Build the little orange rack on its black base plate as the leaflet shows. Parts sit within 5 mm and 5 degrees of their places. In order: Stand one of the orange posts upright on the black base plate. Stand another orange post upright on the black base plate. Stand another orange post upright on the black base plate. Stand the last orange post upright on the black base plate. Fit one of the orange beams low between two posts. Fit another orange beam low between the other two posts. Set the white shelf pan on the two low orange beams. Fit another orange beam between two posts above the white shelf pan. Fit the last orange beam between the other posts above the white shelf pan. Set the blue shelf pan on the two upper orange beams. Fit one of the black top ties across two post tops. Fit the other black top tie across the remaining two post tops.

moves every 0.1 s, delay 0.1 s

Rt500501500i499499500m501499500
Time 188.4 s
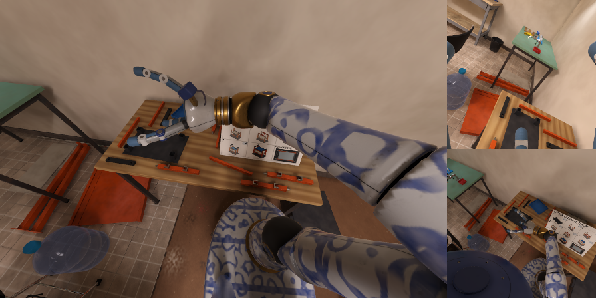C554 R458554314400507503503502600142t500418647i571541647m429541647e553531240

Rt500502500i495497501m505497501
Rt500511504i480489506m520489506
Rt500512503i480489505m520489505
Rt500511503i480489504m520489504
Rt500507501i480488502m520488502
Rt500507500i480488500m520488500
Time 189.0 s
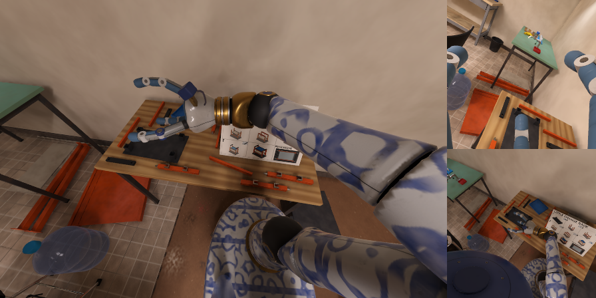C554 R458554314400507503503502600105t500431650i549529652m451529652e553531240

Rt500506500i480488499m520488499
Rt500507500i482489498m518489498
Rt500510499i484491498m516491498
Rt500511498i485492497m515492497
Rt500511497i485492496m515492496
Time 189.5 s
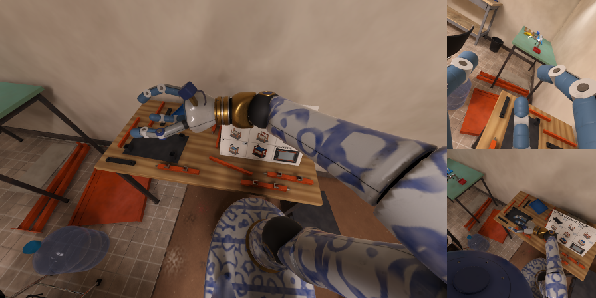C554 R458554314400507503503502600056t500443650i522513651m478513651e553531240

Rt500510497i487492496m513492496
hold
B500502500
B500509500
Ri499500500m501500500 B501518500
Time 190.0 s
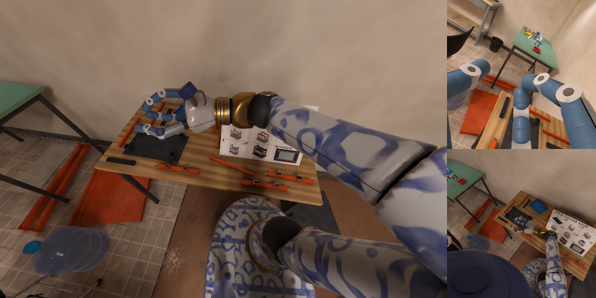C554 R458554314400507503503502600025t500455647i508504647m492504647e553531240

B502527500
B502534500
B502540500
B502545500
B503549500
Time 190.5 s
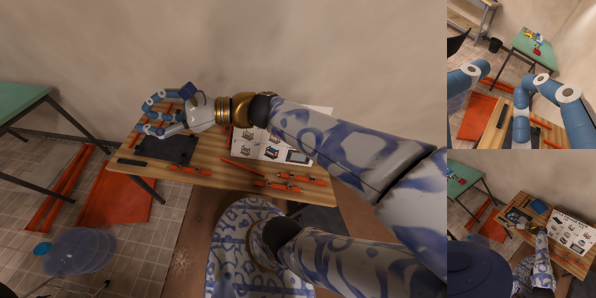C554 R458554314400507503503502600025t500455647i508504647m492504647e553531240

B503551500
B503551501
B502550501
B502547500
B502541500
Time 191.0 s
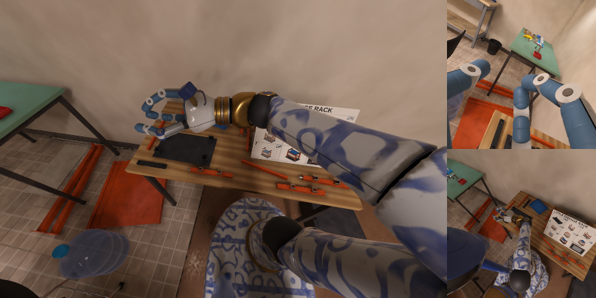C554 R458554314400507503503502600025t500455647i508504647m492504647e556531240

B502535500
B502529500
B501521500
B501511500
hold
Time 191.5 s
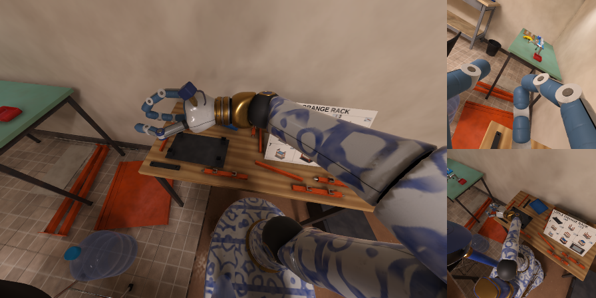C554 R458554314400507503503502600025t500455647i508504647m492504647e554531240

hold
hold
hold
hold
hold
R500502501499500496500
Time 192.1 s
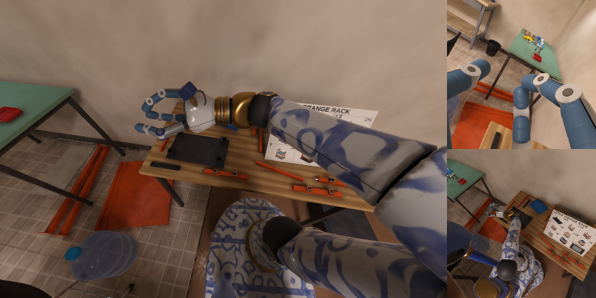C554 R458554314400507503503502600025t500455647i508504647m492504647e553531240

R500505502498499492500
R502514506498499487500
R504524509497499483500
R505530511497499481500
R506533511497499481500
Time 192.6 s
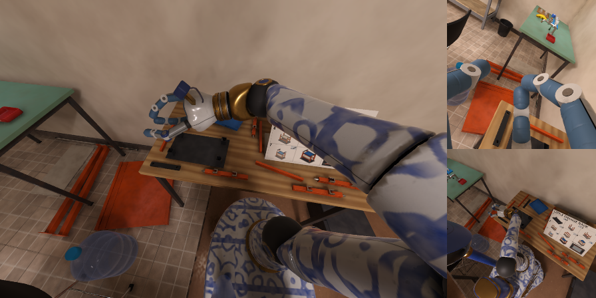C554 R459562317404528501503505600025t500455647i507504647m493504647e551530242

R507533512497499481500
R507532511497500480500
R507531511498500480500
R508529510498500481500
R508529510498500481500
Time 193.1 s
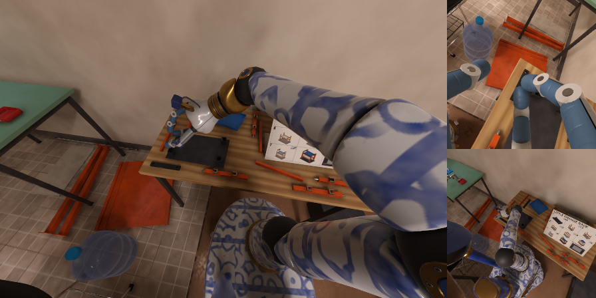C554 R463580323420560498504508600025t500455647i507504647m493504647e545528250

R508529510498500480500
R508529510498500480500
R508529510498500480500
R507529509499501480500
R507529509499501480500
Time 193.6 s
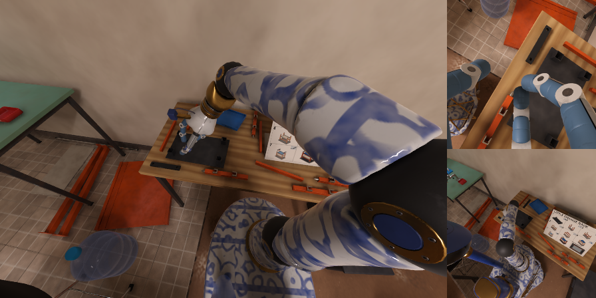C554 R468597328446584495507510599025t500455647i507504647m493504647e539527259

R507529509499500481500
R506529510499500481500
R506530509499501480500
R505530509499501480500
R505531509499500481500
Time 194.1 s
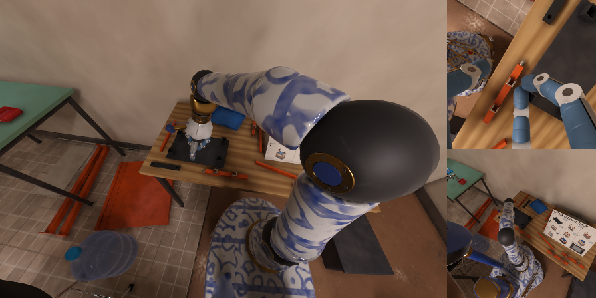C554 R472613333479598494511508599025t500455647i507504647m493504647e532528272

R505532510499500481500
R504532509499501480500
R503531509500501480500
R503531508500500481500
R502530508500500481500
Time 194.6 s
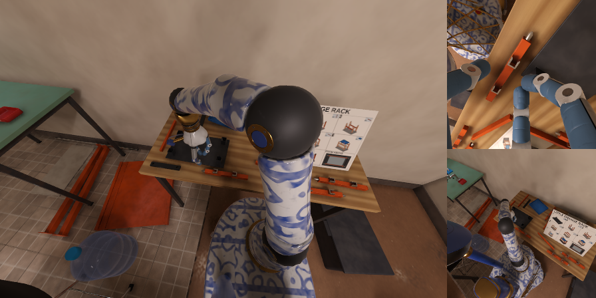C554 R475629338512599493514506599025t500455647i507504647m493504647e519534288

R502527507500500481500
R501524506500500482500
R500518504500500487500
R500512502500500491500
R500506500500500495500
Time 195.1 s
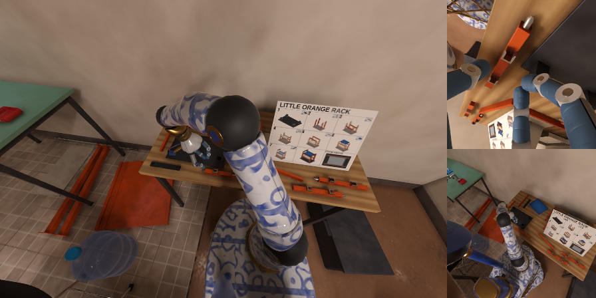C554 R477643342544590492515501599025t500455647i507504647m493504647e503546299

R500502500
hold
hold
R506510498
R511522497
R515528497
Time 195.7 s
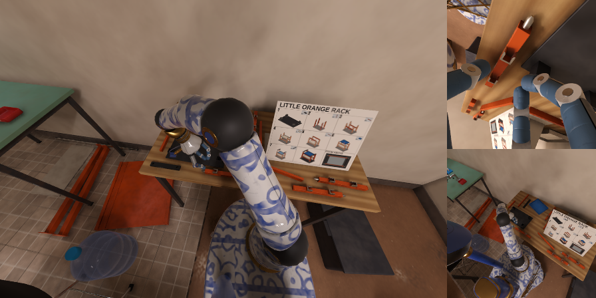C554 R478645342547588492515500599025t500455647i507504647m493504647e501548300

R515528497
R514525497501499501500
R511520498
R510517498
R509515498
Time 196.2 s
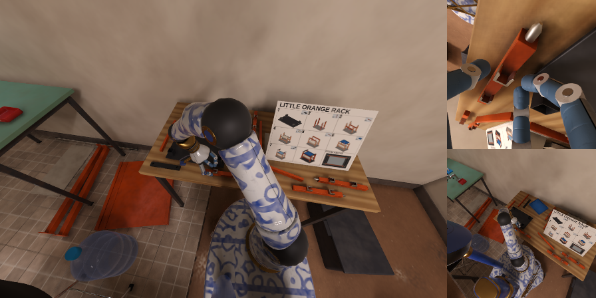C554 R485658340546588493514500599025t500455647i507504647m493504647e500549302

R506511496
R502507495500500500500
R500503496
hold
hold
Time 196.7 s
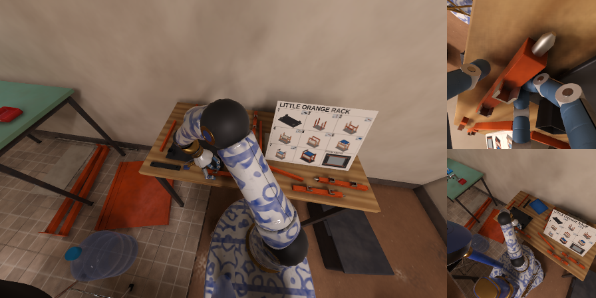C554 R488665338546588493514500599025t500455647i507504647m493504647e500551303

Rt500502500i497498500m503498500
Rt500505500i496498500m504498500
hold
Rt500505500
Rt500505500
Rt500505500
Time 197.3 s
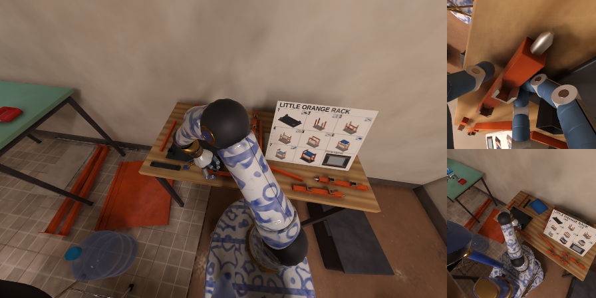C554 R488665338546588493514500599020t500461647i507503648m493503648e500550303

Rt500505500
Rt500505500
Rt500505500
Rt500505500
Rt500505500
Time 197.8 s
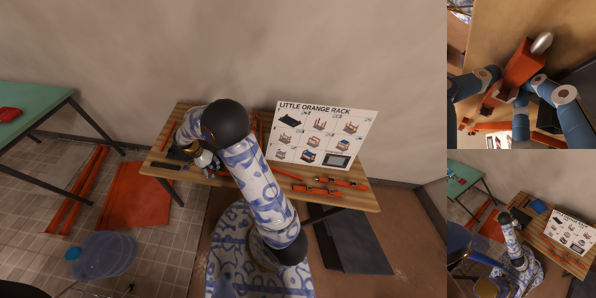C554 R488665338546588493514500599015t500468647i507503648m493503648e500550303

Rt500506498i489494494m511494494
Rt500517493i475486481m525486481
Rt500527487i465480467m535480467
Rt500530485i463480462m537480462
Ri463480463m537480463
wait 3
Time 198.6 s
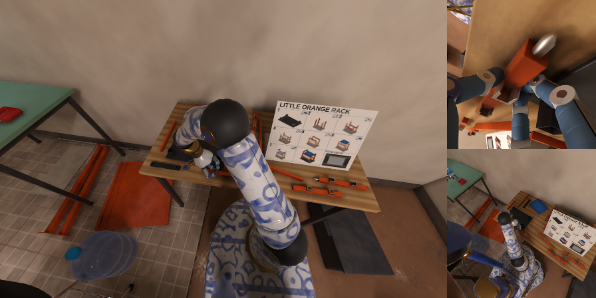C554 R488665338546588493514500599009t500472646i505501647m495501647e500550303

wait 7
R500488500
R500476500
R501467500499500502500
R500462502498500505500
R497459508498501510500
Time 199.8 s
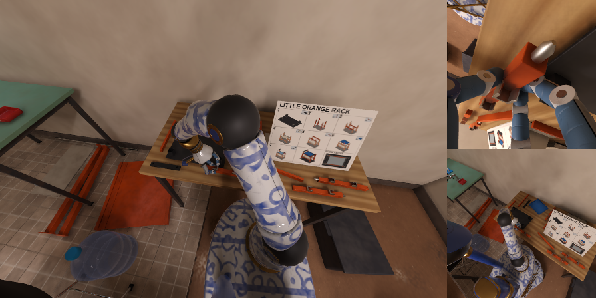C554 R488654338544590493514501599009t500472646i505501647m495501647e503546300

R494458514498501514500
R488461519498502517500
R483464521498502518500
R477467523499502518500
R474469524500502518500
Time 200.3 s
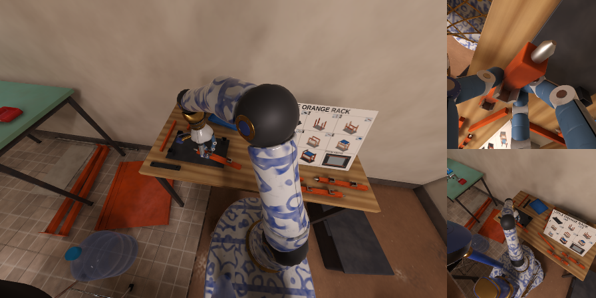C554 R480633347516598489515509598009t500472646i505501647m495501647e516539296

R471471525501503518500
R470474525502503518500
R469476526503503519500
R469478527504503519500
R469479527504503518500
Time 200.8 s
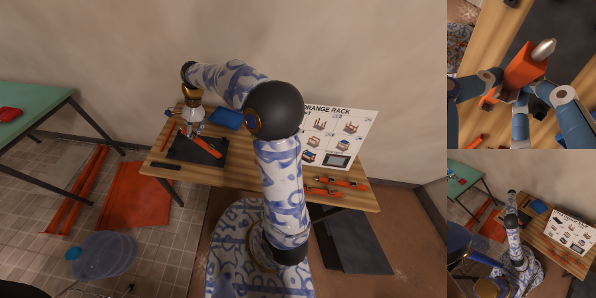C554 R465620359486599491517512598009t500472646i505501647m495501647e519540299

R469482528504503518500
R471485528505502518500
R473486529505502519500
R475488529505502519500
R476491529506502518500
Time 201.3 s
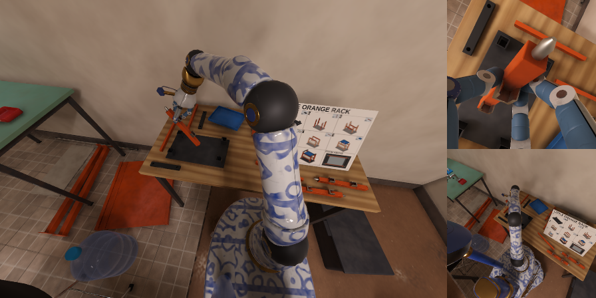C554 R446610375451587500517510598009t500472646i505501647m495501647e520543307

R479494529506502518500
R481496529507502518500
R484500528507502518500
R487503526507501518500
R491507523507501517500
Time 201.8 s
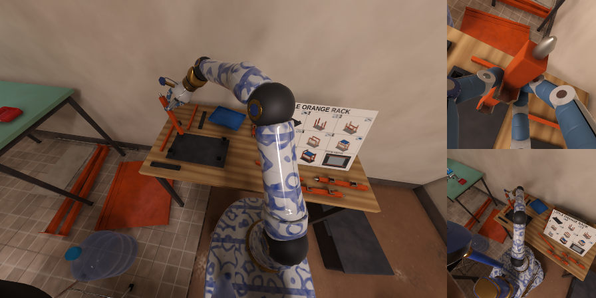C554 R435606391426566510517505598009t500472646i505501647m495501647e524550315

R494510519506501516500
R497512512505501512500
R499513507503500508500
R499508502501500504500
R500503500
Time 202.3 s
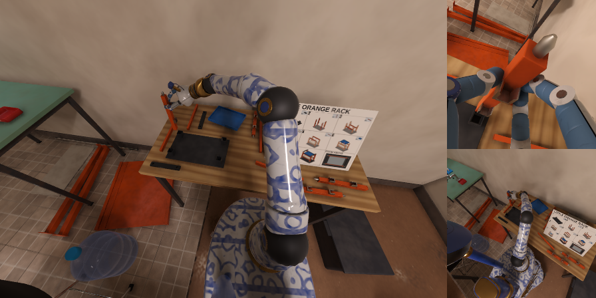C554 R433611398413547515517501598009t500472646i505501647m495501647e531557324

hold
hold
R505504498501500500500
R510508497501501499500
R510509497
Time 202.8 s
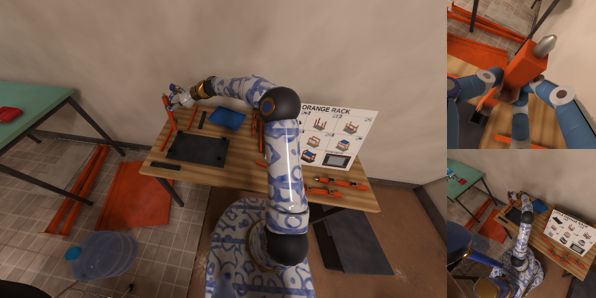C554 R434613398413547516518500598009t500472646i505501647m495501647e533558325

R506508498500500499500
R503508499
R502508500
R501508500
R500509500
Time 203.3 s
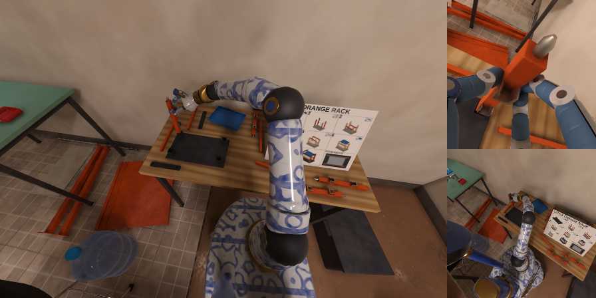C554 R436617398414548517518499598009t500472646i505501647m495501647e535558325

R500512499
R500516499
R500517500
R500516500
R501510500
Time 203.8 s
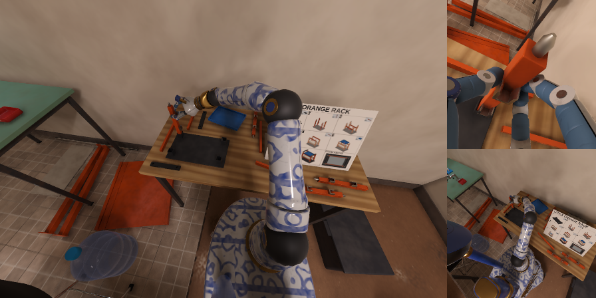C554 R436625397414548517518499598009t500472646i505501647m495501647e536561328

R501504499
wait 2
Rt500509496i477488481m523488481
Rt500480500i502503500m497503500
Rt500480500
Rt500479499
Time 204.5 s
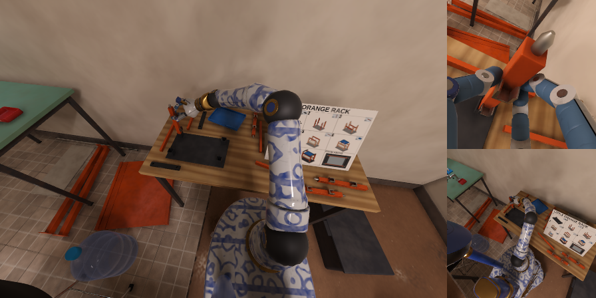C554 R436626397414548517519499598012t500468646i506500647m496500646e537562329

Rt500490500
Rt500501501
Rt500506501
Rt500506501
hold
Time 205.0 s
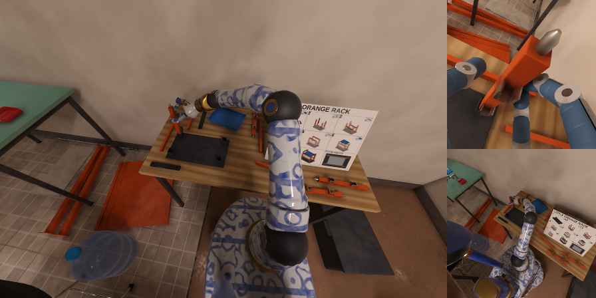C554 R436627397414548516518499598027t500452646i507504647m492504647e537563329

hold
hold
R506495502
R512491503
R518489501
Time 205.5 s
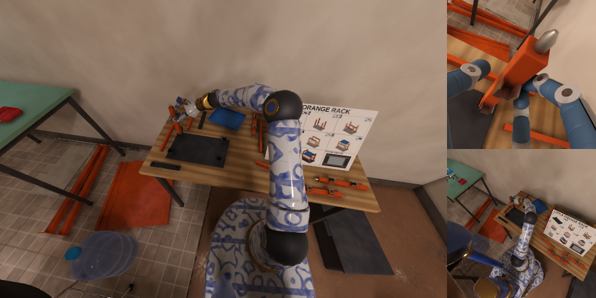C554 R438625398414548517518499598025t500455647i507504647m492504647e537562329

R520488497
R519489496e507488490
R514492497e504490492
R507496499e503495496
hold
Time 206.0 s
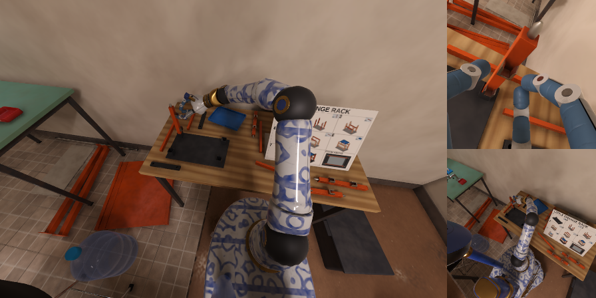C554 R447621397414548517519499598025t500455647i507504647m492504647e541557325

hold
hold
hold
Rt500505500
hold
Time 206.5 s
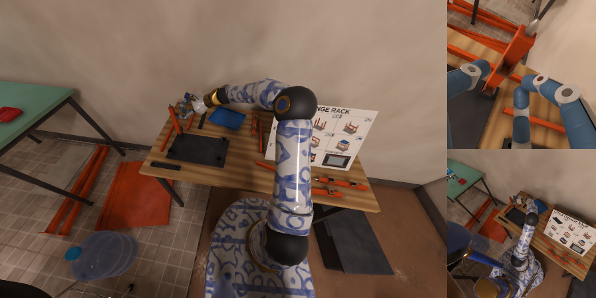C554 R447621397414548517518499598025t500455647i507504647m492504647e542557324

hold
Rt500502500
hold
hold
hold
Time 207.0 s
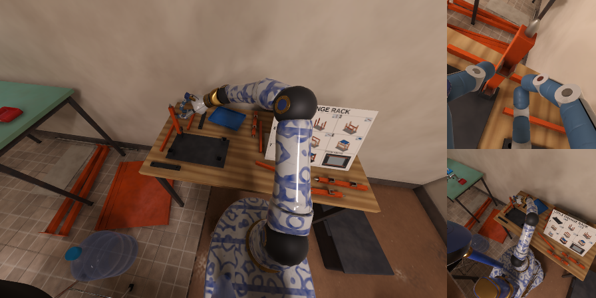C554 R447621397414548517518499598022t500460647i507504647m492504647e541557324

hold
hold
hold
hold
R510495498504499496500
R521491496508498491500
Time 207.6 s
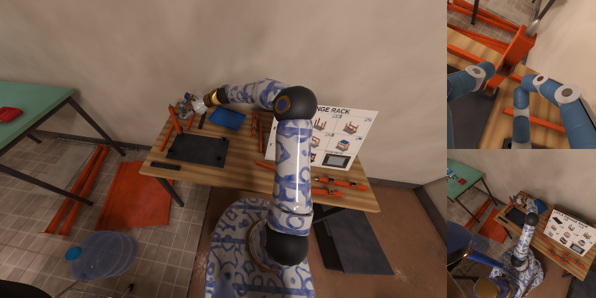C554 R447621397414548517518499598022t500460647i507504647m492504647e541557324

R529490494511497487500
R532492494513495484500
R533495493514493482500
R533498492514492481500
R532500491514491480500
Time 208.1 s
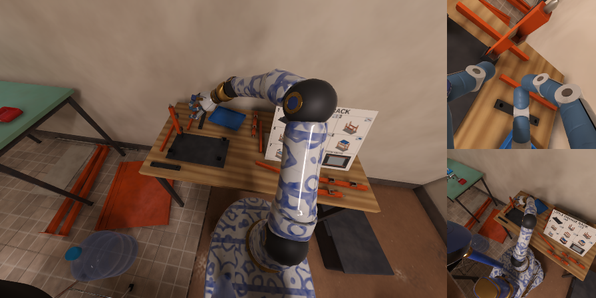C554 R460617395424561522510478597022t500460647i507504647m492504647e542546313

R531502490514490479500
R530504490513489479500
R529504491512489479500
R529505492512488479500
R529506492511488479500
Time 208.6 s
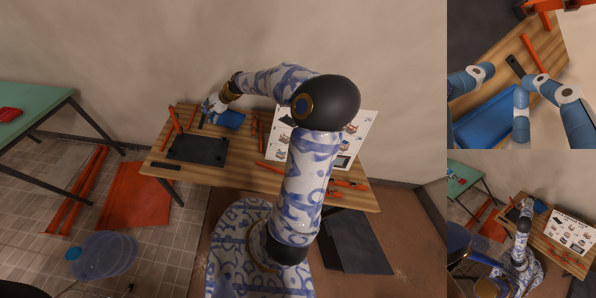C554 R479619390447579529478453586022t500460647i507504647m492504647e540538302

R528507493510487479500
R528507494510487478500
R528507496509487478500
R528508497508487478500
R529509499507487478500
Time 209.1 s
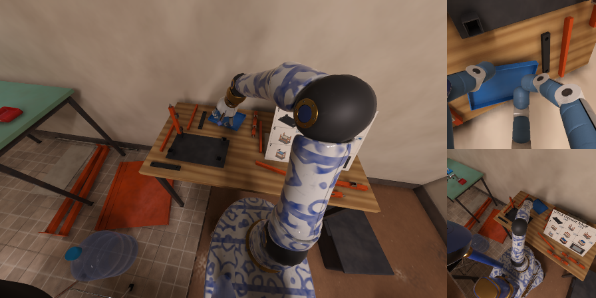C554 R495623387471588537441453566022t500460647i507504647m492504647e538534294

R529510501507487478500
R529510503507487478500
R528510505506488478500
R529511508505488477500
R529513511505488477500
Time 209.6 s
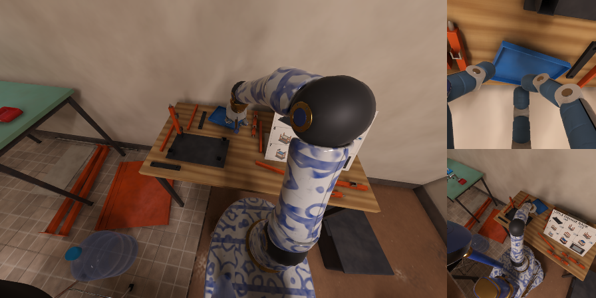C554 R510628388494589544415472545022t500460647i507504647m492504647e535533292

R528514514504489477500
R527516516503490477500
R524517517503491477500
R521518516503492479500
R515517513502495486500
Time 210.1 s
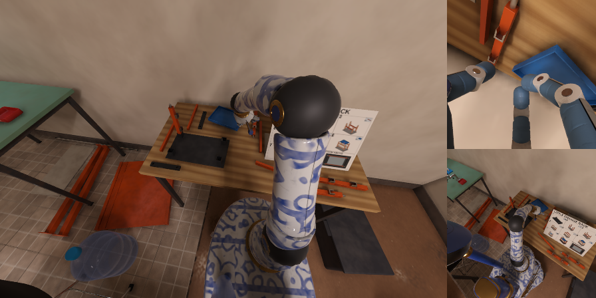C554 R527636397523582553403512522022t500460647i507504647m492504647e529537299

R510515509501498492500
R505509504
hold
R500500500
hold
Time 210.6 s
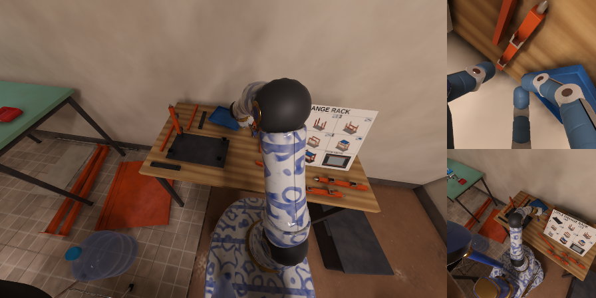C554 R532642401531577556405526518022t500460647i507504647m492504647e524541304

R500502501
R504512503
R507523506
R510530508
R511532508500499499500
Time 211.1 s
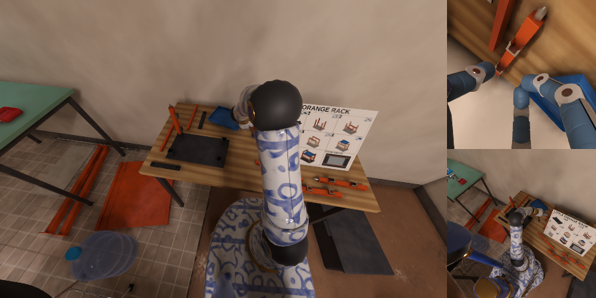C554 R534648403531577556405526518022t500460647i507504647m492504647e522544308

R510528508
R508523508
R507518509
R506515510
R507512508
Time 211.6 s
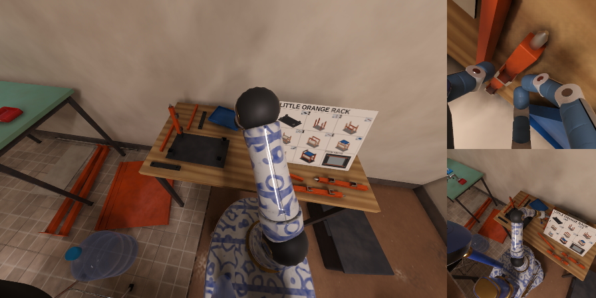C554 R538661407531576556405526517022t500460647i507504647m492504647e517553317

R506509506
R504504503
Ri499500499
hold
hold
Rt500503500i497498500m504498500
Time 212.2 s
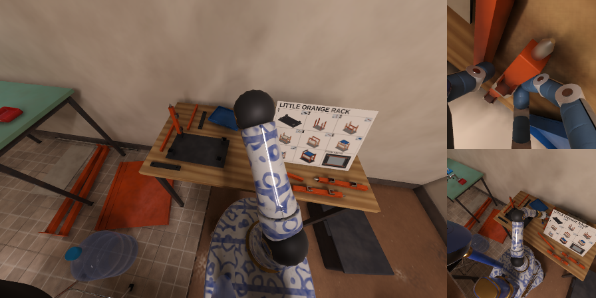C554 R541665410531576556405526517022t500460647i507504647m492504647e517556320

Rt500505500i496498500m504498499
Rt500505500m504498499
R500500500t500505500
Rt500505500
Rt500505500
Rt500511497i484491490m516492490
